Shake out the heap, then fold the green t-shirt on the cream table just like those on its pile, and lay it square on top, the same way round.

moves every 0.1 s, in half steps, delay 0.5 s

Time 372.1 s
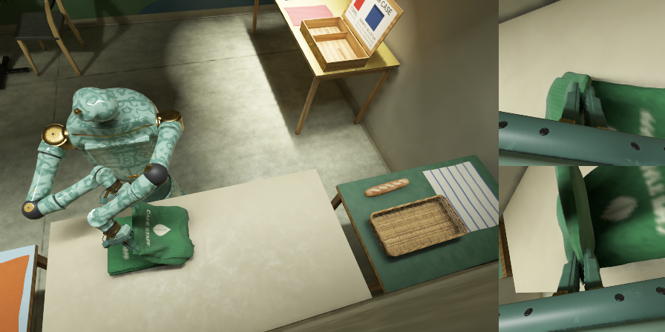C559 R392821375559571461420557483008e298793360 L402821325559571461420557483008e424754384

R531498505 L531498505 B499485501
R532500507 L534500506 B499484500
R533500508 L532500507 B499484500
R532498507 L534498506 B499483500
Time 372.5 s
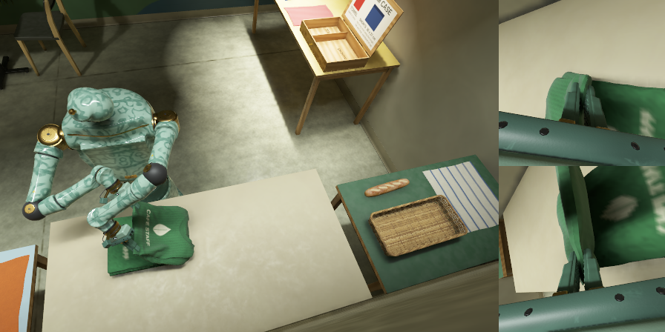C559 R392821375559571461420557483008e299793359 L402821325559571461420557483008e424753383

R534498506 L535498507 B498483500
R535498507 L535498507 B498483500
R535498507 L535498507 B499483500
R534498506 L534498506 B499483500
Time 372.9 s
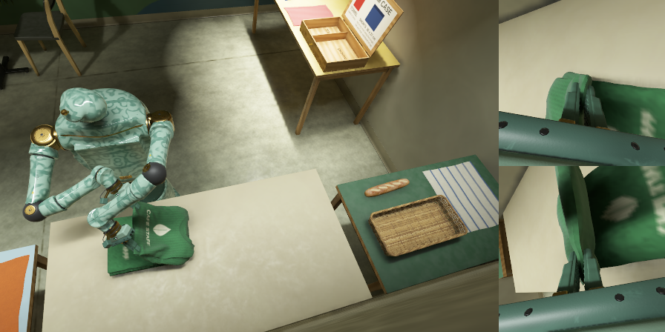C559 R392821375559571461420557483008e300794357 L403821325559571461420557483008e424751383

R533500504 L533500504 B499483500
R532498507e528508509 L532498507 B499484501
R530498508 L530498508 B499485501
R527498507 L529498506 B498486500
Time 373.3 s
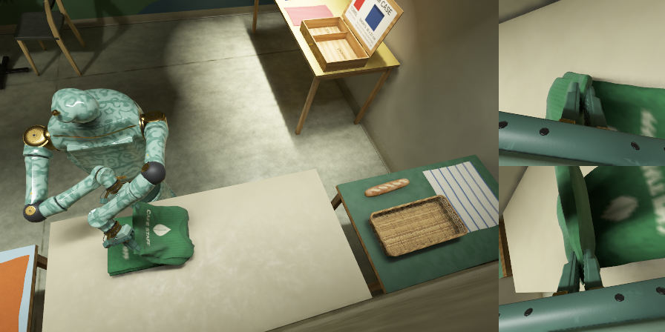C559 R393821375559571462420557483008e300794357 L403821325559571461420557483008e423750383

R526500505 L526500505 B499486500
R524498504 L524498504 B499487500
R521498504 L523498503 B499489500
R521498504 L521500504 B499490500
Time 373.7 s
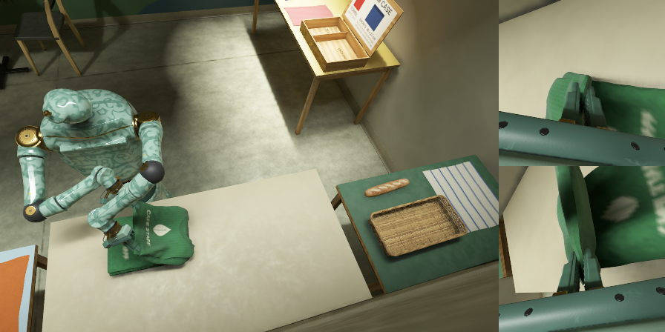C559 R393821375559571462420557483008e300794357 L403821325559571461420557483008e422749384

R519498505 L517498506 B499491500
R514498503 L514498503 B499493500
R509498504 L510498501 B500495500
R508500502 L508500502 B500496500
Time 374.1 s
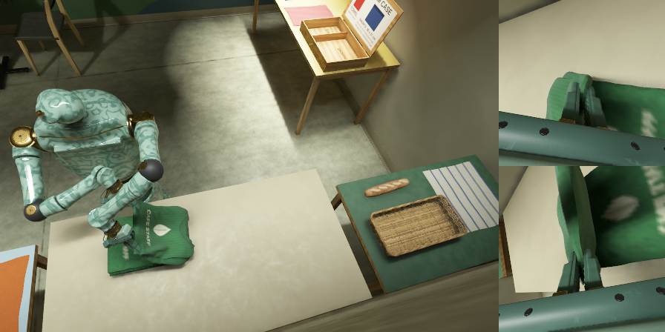C559 R393821375559571462420557483008e300794358 L403821325559571461420557483008e421749385

R505500501 L505500501 B500497500
hold
hold
L501498502
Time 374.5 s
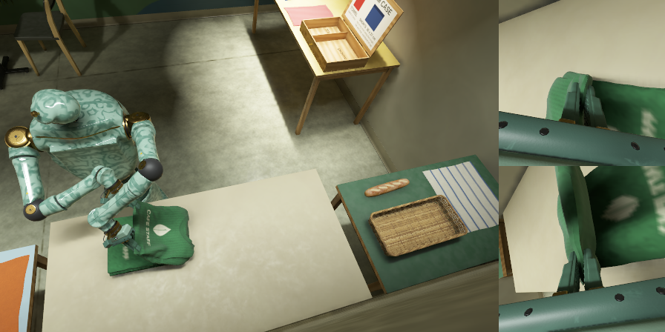C559 R393821375559571462420557483008e300794358 L403821326559571461420557483008e421748386

hold
hold
hold
hold
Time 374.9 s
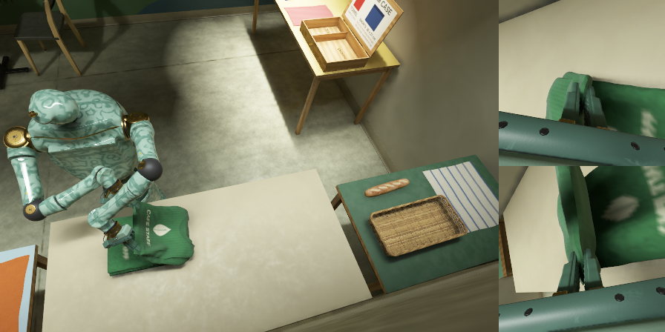C559 R393821375559571462420557483008e300794358 L403821325559571461420558483008e420748386

hold
R496502500 L496502500
R493504500 L493504500
R485510498 L485510498
R479516496 L479516496
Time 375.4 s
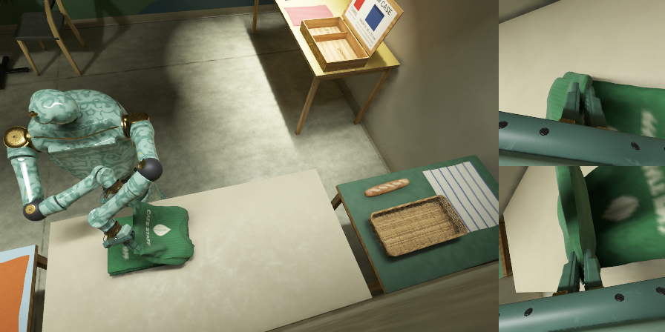C559 R393821375559571462420557483008e299794358 L403821325559571461420557483008e420748386

R474522495501500497500 L472520496
R469524495 L469522495501500497500
R469526495 L468524493
R469526495 L469526495
R469526495499500498500 L471524494499502498500
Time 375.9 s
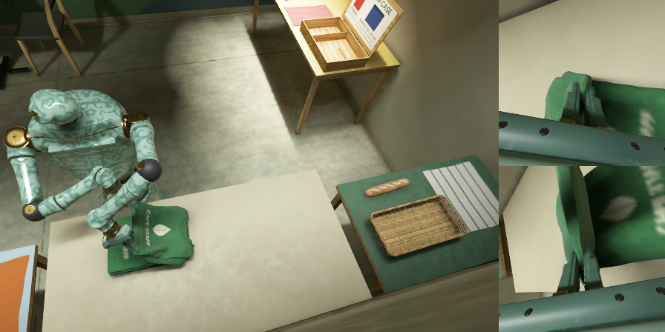C559 R391822375559571462420557483008e298795358 L401823325559571461420557483008e419749385

R469526495 L469526495
R471526494501500497500 L469526495501500497500
R471528494 L469526495
R469528495501500497500 L471526494501500497500
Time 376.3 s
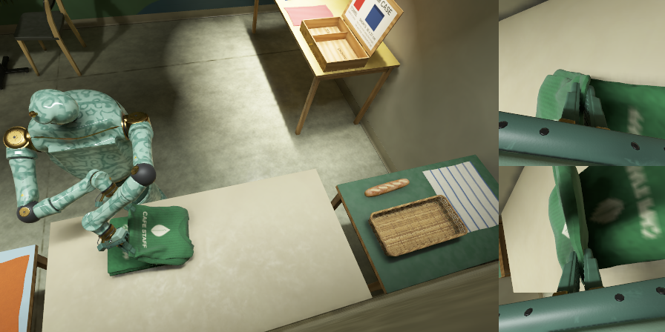C559 R385827373560571462420558483008e291798357 L395828324560570462421558483008e413753382

R470526497 L472526496501502497500
R472528496501500497500 L472526496501502497500
R472528496 L472528496501500497500
R472528496501500497500 L472528496501500497500
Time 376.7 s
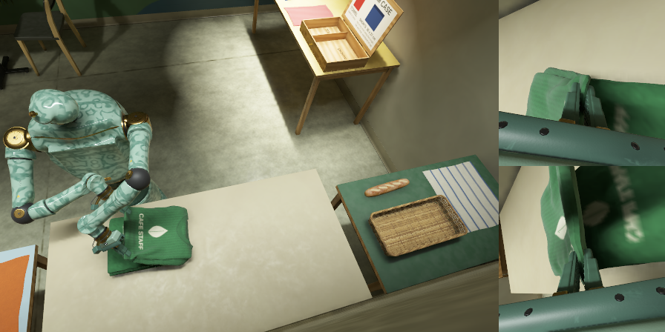C559 R379833372561570462421559483008e283801357 L389833322561570462421559483008e406758379

R472528496 L472528496500500496500
R474528495500500496500 L474528495
R474528495500500496500 L474526495500500496500
R475526497 L476524496
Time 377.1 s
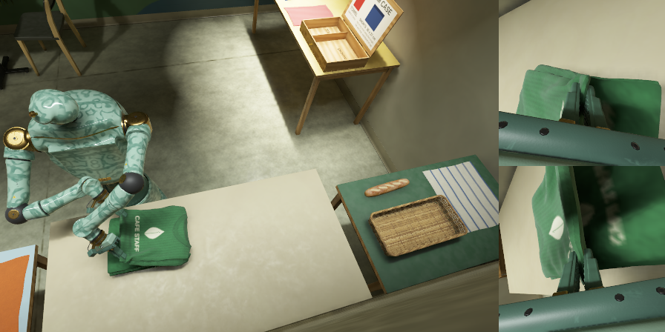C559 R374838371562569462422560483008e275805358 L384838321561569462422560484008e399763378

R477522497501500497500 L480522498501502497500
R486516499501500497500 L486516499501502497500
R490510499 L490508499
L495502499
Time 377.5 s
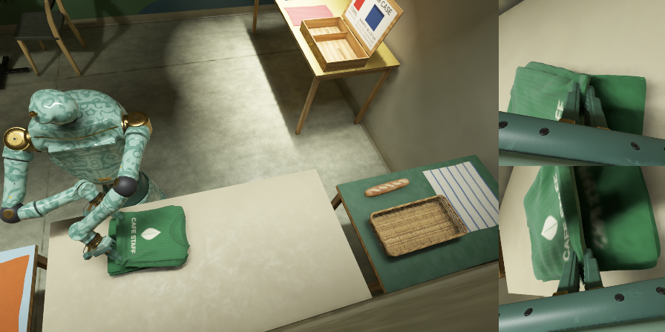C559 R368845370563568462424562484008e267807360 L378846320563568462424562483008e391770377

hold
hold
hold
hold
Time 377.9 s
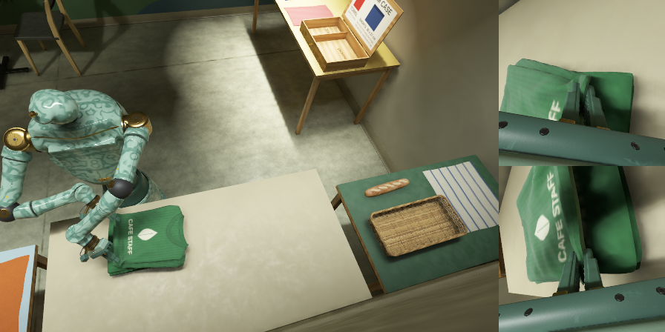C559 R363850369565567463425564484008e261809362 L373850319565567463425564484008e385775378

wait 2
R497500499 L498500501
R493502500 L494502501
R487506501 L487506501
R484508500 L481508500
R481510500 L480510498
R481512500 L482510497
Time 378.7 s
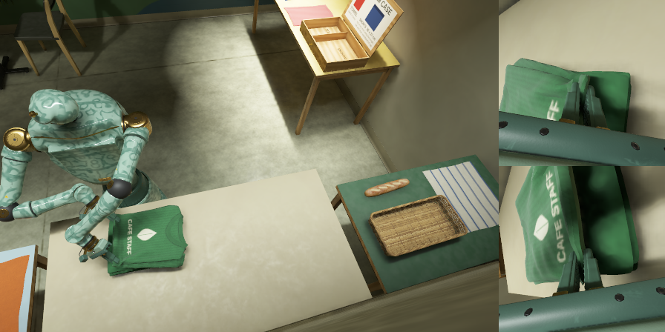C559 R363850368565566463425564484008e260809362 L373851319565566462425564484008e385776378

R483514499 L483512499
R485514498 L486514499
R489512497 L487514498500500500500
R492512498 L490512499
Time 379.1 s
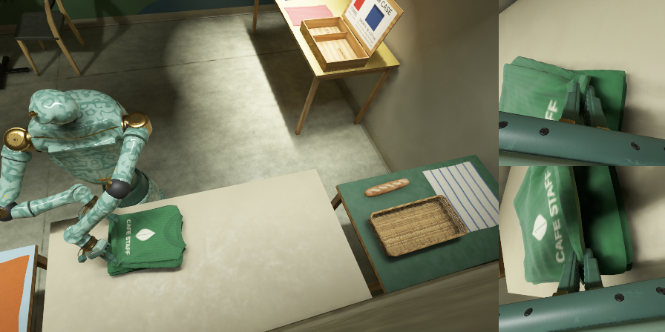C559 R361851368565566463425564484008e258809363 L370852318565566463425564484008e382777378

hold
L496508500
R496506498
hold
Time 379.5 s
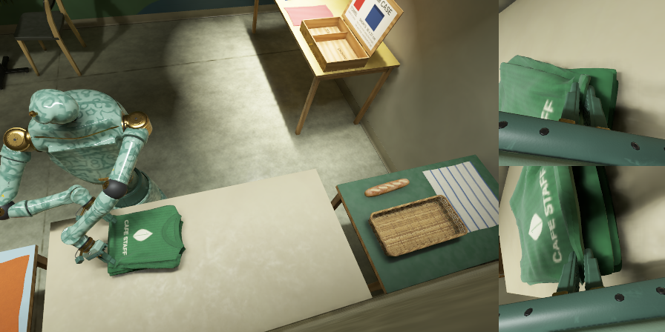C559 R358854368565566463425565484009e254809364 L368854318565566463426565484009e378781379

hold
hold
R496502493 L495502496
R496500489 L495500491500500504500
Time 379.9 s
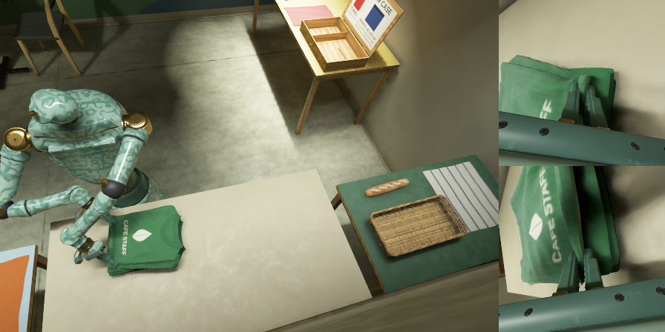C559 R357855368566566463426565484009e253809364 L367855318566565463426566484009e376782380

R496498486 L497500490501500506500
R497498488500502504500 L498500489501502506500
R499498491 L499500491
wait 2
R498502497
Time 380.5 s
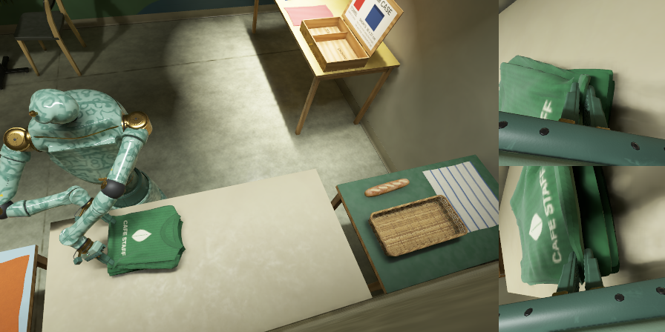C559 R357854367566566463426565484009e253809364 L366854317566566463426565484009e375782380

hold
L499502498498500501505
hold
R500500496498500501507 L501500497499502503510
R500496496 L501496497498502501506
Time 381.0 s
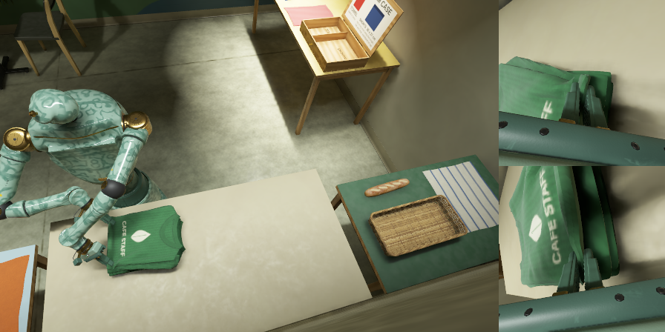C559 R356854366564567463425564485009e253808363 L366854316564567463425564484008e376782380

R501492497498500501517 L500492496498500501513
R492486498498500504500 L489486497498500504500
R479486496498500508500 L480484498498500508500
R476486496499500510500 L477488497499500510500
R477490497499500510500 L479490496499500510500
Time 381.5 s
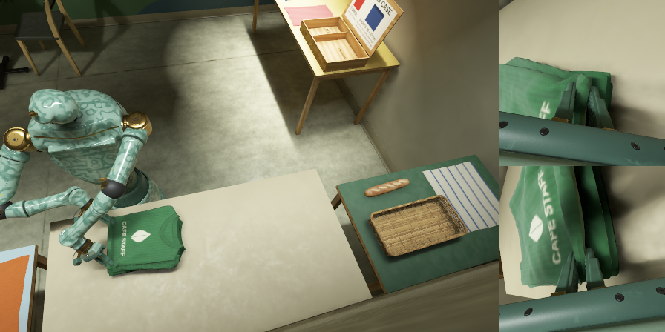C559 R356854366564567463425564484016e253808363 L366854316564567463424563484019e376781380

R479492496497500511500 L479494496497500511500
R482496497497500511500 L481494495497500511500
R485496498498500513500 L484494496497500511500
R489494497497500511500 L487494498497500511500
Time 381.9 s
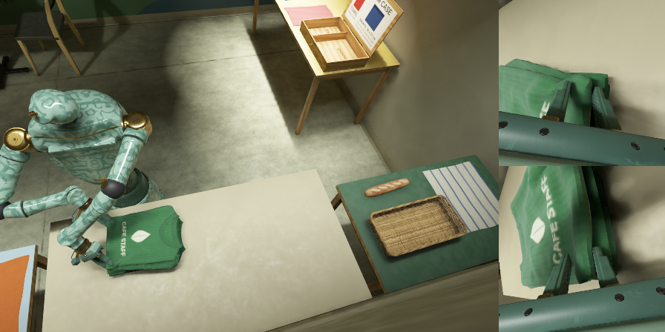C559 R354851365563568462423562483033e252806362 L364852315562568462423561483032e376780379

R493490500497500511500 L493492500497500511500
R496488500499500510500 L497490499499500510500
R499484498499500510500 L498484501499500510500
R500480500497500511500 L498480501499500510500
